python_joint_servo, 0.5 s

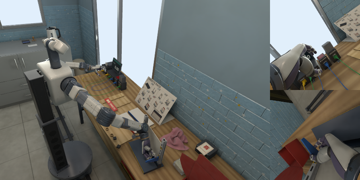R joints 52 84 -90 72 44 -66 -84, 311 -829 104, -1 -99 -11, -29 11 -95, 16, tips 15 25 124, 15 67 125, 6 45 62, -10 43 56, -22 41 51. L joints 25 64 -41 112 25 -16 44, 588 239 192, 53 -31 -79, -73 31 -61, 64, tips 15 -7 124, 24 -86 126, 6 -87 125, -10 -40 66, -22 -39 60. Torso joints 743. Base. Camera -315 -1251 1176, 57 60 -57, 75 -66 6
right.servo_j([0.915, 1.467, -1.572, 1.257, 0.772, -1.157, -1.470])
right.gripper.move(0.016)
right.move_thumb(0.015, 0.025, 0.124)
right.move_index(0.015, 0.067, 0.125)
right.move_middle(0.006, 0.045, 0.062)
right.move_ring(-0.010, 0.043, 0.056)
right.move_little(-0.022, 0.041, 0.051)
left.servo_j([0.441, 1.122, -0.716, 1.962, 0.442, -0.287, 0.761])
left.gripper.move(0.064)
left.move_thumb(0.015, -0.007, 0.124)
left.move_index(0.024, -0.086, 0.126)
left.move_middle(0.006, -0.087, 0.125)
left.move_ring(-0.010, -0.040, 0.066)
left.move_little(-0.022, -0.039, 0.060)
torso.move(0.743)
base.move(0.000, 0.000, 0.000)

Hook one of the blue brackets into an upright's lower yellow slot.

right.servo_j([0.908, 1.454, -1.574, 1.240, 0.780, -1.149, -1.475])
right.gripper.move(0.002)
right.move_thumb(0.014, 0.041, 0.120)
right.move_index(0.017, 0.050, 0.121)
right.move_ring(-0.011, 0.044, 0.056)
right.move_little(-0.021, 0.041, 0.051)
left.servo_j([0.444, 1.120, -0.718, 1.962, 0.443, -0.290, 0.759])
left.move_little(-0.021, -0.039, 0.060)
